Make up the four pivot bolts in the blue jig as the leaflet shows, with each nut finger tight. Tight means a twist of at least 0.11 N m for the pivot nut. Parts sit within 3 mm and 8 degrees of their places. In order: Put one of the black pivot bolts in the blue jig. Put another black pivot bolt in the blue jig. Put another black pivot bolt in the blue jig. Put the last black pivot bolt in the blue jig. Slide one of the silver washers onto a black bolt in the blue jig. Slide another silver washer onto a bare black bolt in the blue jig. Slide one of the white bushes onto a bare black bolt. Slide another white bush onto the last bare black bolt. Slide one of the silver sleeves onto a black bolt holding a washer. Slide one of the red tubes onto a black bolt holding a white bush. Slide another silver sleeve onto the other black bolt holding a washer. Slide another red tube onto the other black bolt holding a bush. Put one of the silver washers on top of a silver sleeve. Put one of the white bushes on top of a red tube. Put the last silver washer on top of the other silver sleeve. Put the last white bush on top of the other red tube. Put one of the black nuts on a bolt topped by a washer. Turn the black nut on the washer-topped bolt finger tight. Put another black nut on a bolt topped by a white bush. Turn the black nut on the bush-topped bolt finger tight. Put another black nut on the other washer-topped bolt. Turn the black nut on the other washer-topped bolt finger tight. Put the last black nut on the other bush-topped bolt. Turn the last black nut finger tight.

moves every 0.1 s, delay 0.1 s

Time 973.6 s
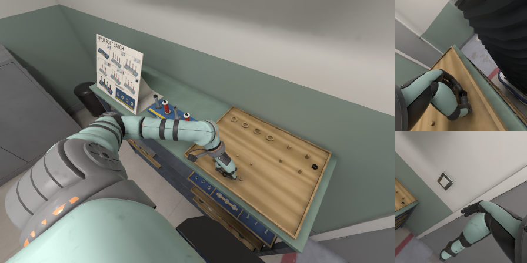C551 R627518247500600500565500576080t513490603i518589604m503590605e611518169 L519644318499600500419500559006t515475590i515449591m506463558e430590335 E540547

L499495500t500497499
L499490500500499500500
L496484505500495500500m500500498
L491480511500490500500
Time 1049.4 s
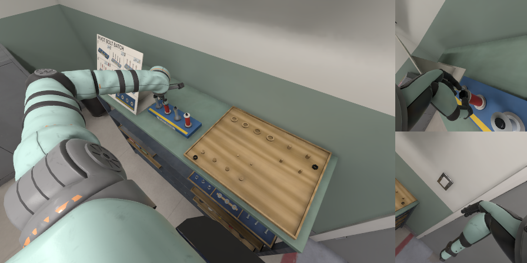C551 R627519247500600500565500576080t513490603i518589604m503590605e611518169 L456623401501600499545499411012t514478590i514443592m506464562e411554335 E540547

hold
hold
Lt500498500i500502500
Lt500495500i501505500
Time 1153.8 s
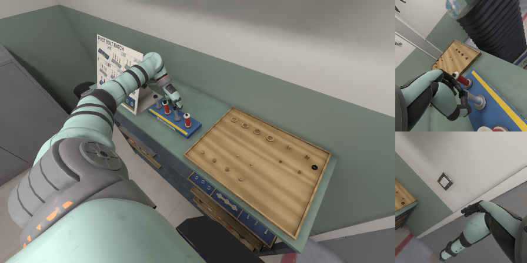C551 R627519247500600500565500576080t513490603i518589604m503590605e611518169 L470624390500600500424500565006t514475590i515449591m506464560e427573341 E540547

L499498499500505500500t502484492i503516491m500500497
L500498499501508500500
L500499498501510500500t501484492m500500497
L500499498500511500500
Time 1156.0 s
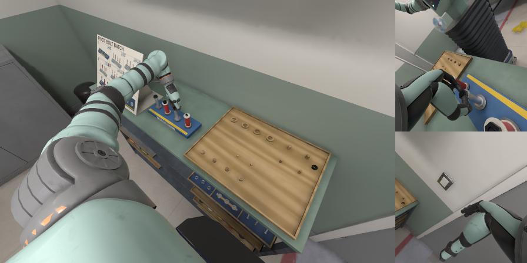C551 R627519247500600500565500576080t513490603i518589604m503590605e611518169 L470624389500600500442500581007t516475590i515450592m506462552e433572344 E540547

Lt499498499i500502499
Lt500501500i500499500
hold
Lt500502500i500498500
Lt500503500i500498500
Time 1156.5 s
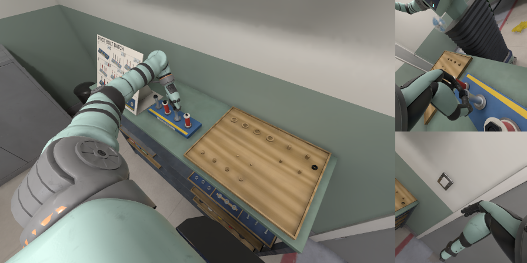C551 R627519247500600500565500576080t513490603i518589604m503590605e611518169 L470624389500600500442500582008t516476591i515448592m506462552e433572344 E540547

Lt499505501i499496500
Lt500503500
Lt499500500i499496500m500501504
Li500498499m500501505
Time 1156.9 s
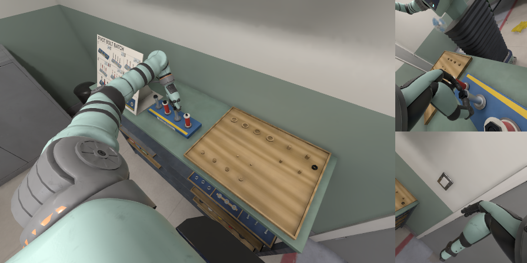C551 R627519247500600500565500576080t513490603i518589604m503590605e611518169 L470624389500600500442500582015t516480591i514444592m506462552e433572344 E540547

Lt499498500
Lm500500505
Lm500500505
hold
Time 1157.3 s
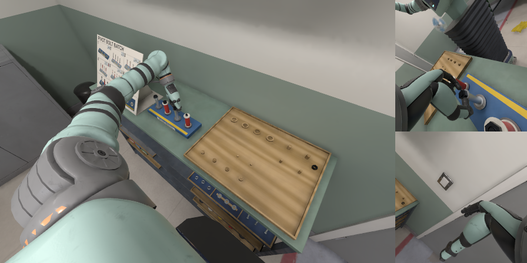C551 R627519247500600500565500576080t513490603i518589604m503590605e611518169 L470624389500600500442500582013t515478591i514443591m506463559e433572344 E540547

hold
Lm500500501
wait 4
L500492498t499502500i500498500
L503486497500498500500
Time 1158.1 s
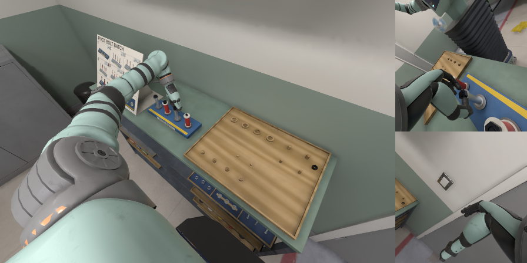C551 R627519247500600500565500576080t513490603i518589604m503590605e611518169 L470623389500600500442500582012t515478591i514443591m506463562e432572344 E540547

L514484491500495500500
L526484485500491500500
L535487481500489500500
L542491478500487500500
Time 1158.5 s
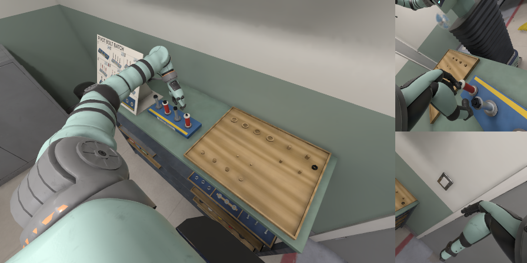C551 R627519247500600500565500576080t513490603i518589604m503590605e611518169 L479617385500600500434499575015t514480591i514441591m506463562e428571343 E540547

L544494476500486499500
L545495476500487499500
L545496476499487499500
L545497476499486498500
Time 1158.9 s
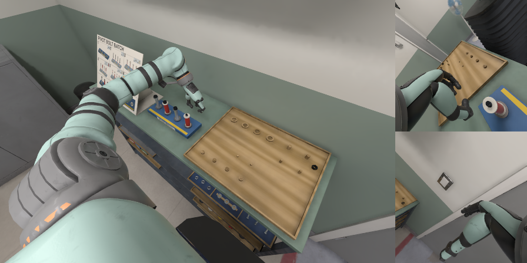C551 R627519247500600500565500576080t513490603i518589604m503590605e611518169 L498615375499600501421499561015t514480591i514441591m506463562e430573342 E540547

L544498477500486498500
L544498477500486499500
L545499476500486499500
L545500476500487499500
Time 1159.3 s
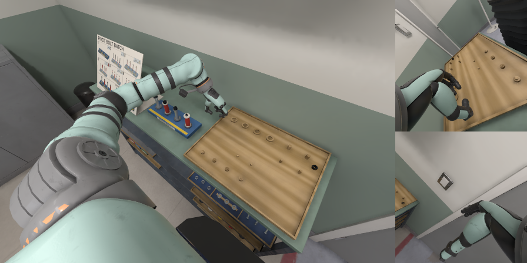C551 R627519247500600500565500576080t513490603i518589604m503590605e611518169 L518615365499600500409499542015t514480591i514441591m506463562e436577343 E540547

L545500476500487499500
L545501476500486499500
L545501476500486499500
L545501477501487499500
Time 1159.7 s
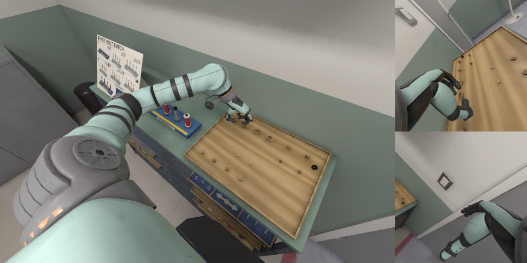C551 R627519247500600500565500576080t513490603i518589604m503590605e611518169 L538616354499600500403499523015t514480591i514441591m506463562e448581345 E540547

L545502477501487499500
L544503476500486499500
L544504476500486499500e542512493
L544505477501486499500
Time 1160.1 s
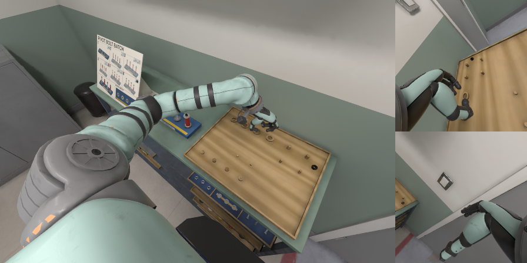C551 R627519247500600500565500576080t513490603i518589604m503590605e611518169 L558618344499600499400499502015t514480591i514441591m506463562e465584343 E540547

L544506477501486499500
L544506477501486499500
L544508477501487500500
L543510477501487500500
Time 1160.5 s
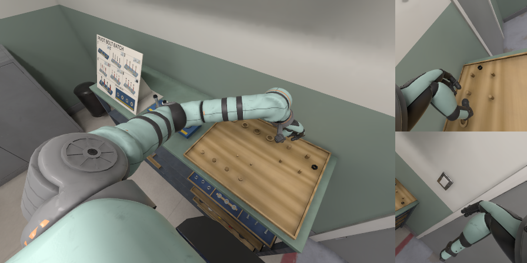C551 R627519247500600500565500576080t513490603i518589604m503590605e610518169 L578621334499600500402499481015t514480591i514441591m506463562e485587336 E540547

L542512477501486499500
L540514479501486499500
L533517482501488499500
L524519486501490499500
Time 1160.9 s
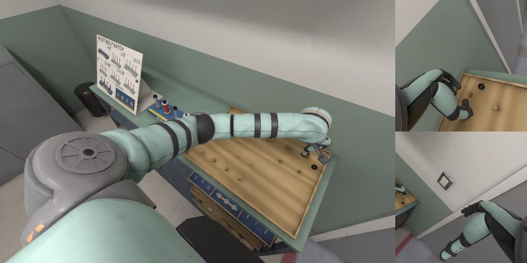C551 R627519247500600500565500576080t513490603i518589604m503590605e610518169 L596628325499600499408499462015t514480591i514441591m506463562e502588324 E540547

L513516492501494499500
L504511497501497499500
L499506500
hold
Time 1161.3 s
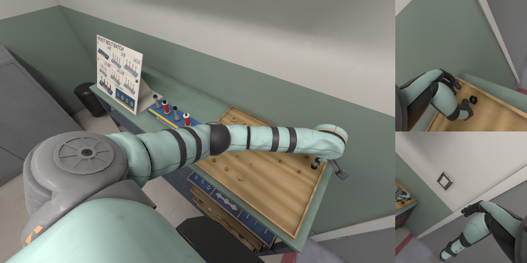C551 R627519247500600500565500576080t513490603i518589604m503590605e610518170 L601634322499600500411500455015t514480591i514441591m506463562e506589320 E540547

hold
L499498499
hold
hold
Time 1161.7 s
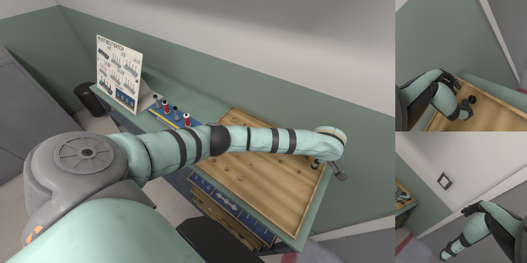C551 R627519247500600500565500576080t513490603i518589604m503590605e610518169 L601635322500600500411500454015t514480591i514441591m506463562e506589319 E540547

hold
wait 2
L499502501
L499507501
L499511500
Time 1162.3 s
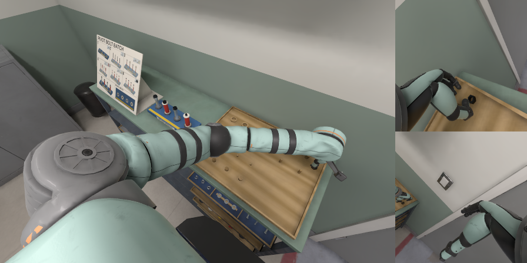C551 R627519247500600500565500576080t513490603i518589604m503590605e610518169 L601636322500600500411500454015t514480591i514441591m506463562e506589319 E540547

L499514500
L499514501
L498511500
L498506499
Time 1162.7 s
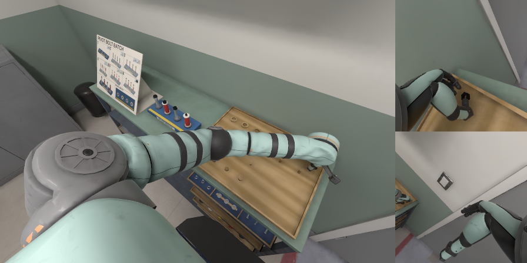C551 R627519247500600500565500576080t513490603i518589604m503590605e610518169 L602643322500600500411500454015t514480591i514441591m506463562e507591317 E540547

L499502500
L499500500
hold
hold
hold
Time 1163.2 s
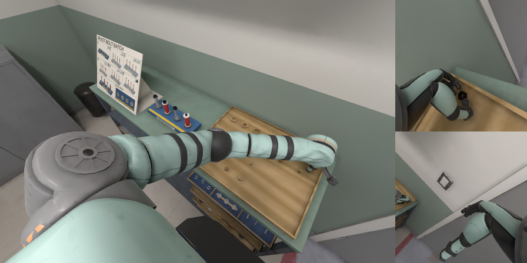C551 R627519247500600500565500576080t513490603i518589604m503590605e610518169 L602644322500600500411500454015t514480591i514441591m506463562e507591316 E540547

hold
L497498500
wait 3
Lt500495500i500505500
hold
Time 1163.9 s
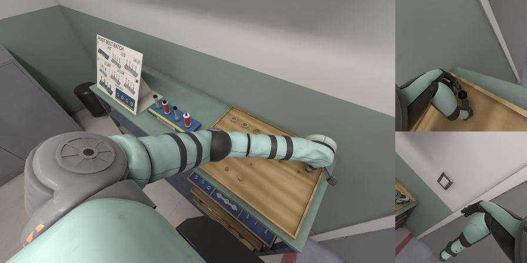C551 R627519247500600500565500576080t513490603i518589604m503590605e610518169 L601644322500600500411500454014t514479591i514442591m506463562e506591317 E540547

Lt501495500
Li501505500
Li501505500
Li501505500
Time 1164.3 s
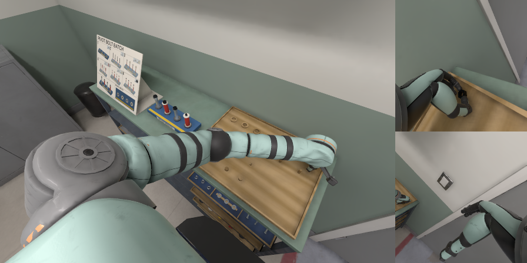C551 R627519247500600500565500576080t513490603i518589604m503590605e610518169 L601644322500600500411500454007t515475591i515447592m506463562e506591317 E540547

Lt500501499i500501499
Lt500498498i500502498m500500498
Lm500500497
Lt500496498i500504499
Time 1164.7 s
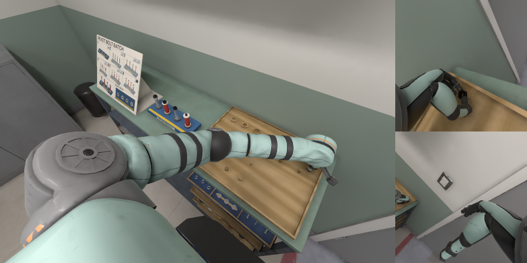C551 R627519247500600500565500576080t513490603i518589604m503590605e610518169 L601644322500600500411500454007t515475590i515449591m506463560e506591317 E540547

Lm500500497
Lt500497499
Lm500500497
L499496500
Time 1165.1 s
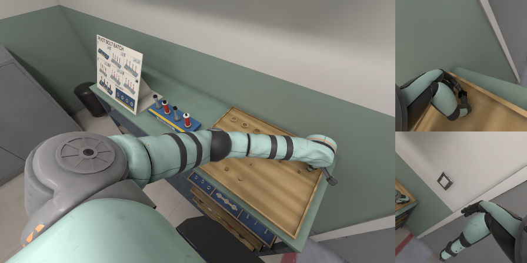C551 R627519247500600500565500576080t513490603i518589604m503590605e610518169 L601644322500600500411500454006t515475590i515449592m506463557e506591317 E540547

L499493500
L494487502m500500498
L486481505500501500500
L476478510
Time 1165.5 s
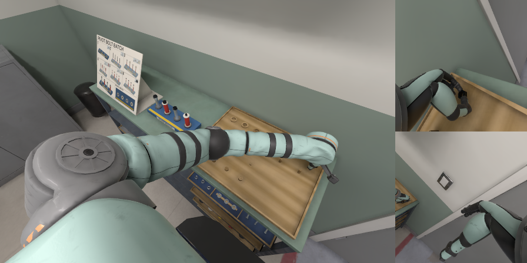C551 R627519247500600500565500576080t513490603i518589604m503590605e610518169 L599639323500600500411500455006t515475590i515449592m506463555e503591320 E540547

L466477516499501500500e469502526
L458478519499502500500e462501528
L455480520500502500500e460500525
L455481520500502501500
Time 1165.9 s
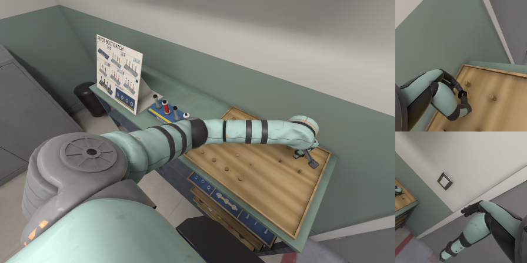C551 R627519247500600500565500576080t513490603i518589604m503590605e610518169 L582630331501600500410501457006t515475590i515449592m506463554e487592331 E540547

L455483520499502501500
L455484520499502501500
L455485520500502501500
L455486521
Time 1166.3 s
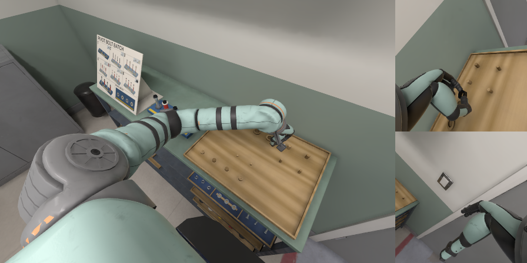C551 R627519247500600500565500576080t513490603i518589604m503590605e610518169 L563623340500600501408501460006t514475590i515449592m506463554e468590339 E540547

L454487521499502500500
L454487520
L454487521500502501500
L454488521500502501500
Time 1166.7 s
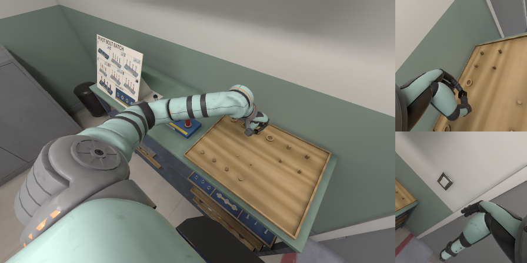C551 R627519247500600500565500576080t513490603i518589604m503590605e611518169 L543618350501600501407501462006t514475590i515449592m506463554e448584343 E540547

L453489521499502501500
L453490521
L454491521500502500500
L454491521500502500500
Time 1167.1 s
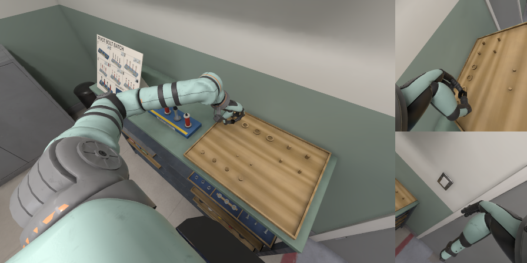C551 R627519247500600500565500576080t513490603i518589604m503590605e611518169 L523614359500600500406501465006t514475590i515449592m506463554e428574341 E540547

L453492521
L453494520499502500500
L454495520e471479485
L454498521500502501500
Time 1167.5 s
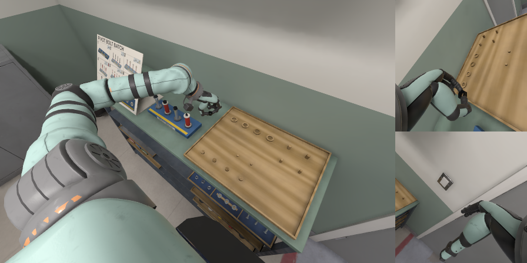C551 R627519247500600500565500576080t513490603i518589604m503590605e611518169 L503611369501600499405501468006t514475590i515449592m506463554e412563335 E540547

L454501521
L460506518500501500500
L468511514500501500500
L479513509500501501500
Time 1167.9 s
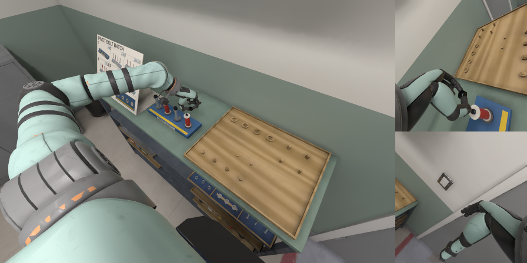C551 R627519247500600500565500576080t513490603i518589604m503590605e611518169 L485614378501600499405501470006t514475590i515449592m506463554e405559330 E540547

L491512503
L498507500
Lt501497500i501504498
hold
